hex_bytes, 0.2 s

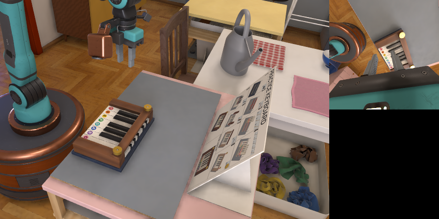R -92 487 823, 0 100 0, 83 0 -56, 37. Camera 731, 5 64 76, 100 -8 0

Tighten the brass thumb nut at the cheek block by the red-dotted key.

7FB7E28288008037A7A9B
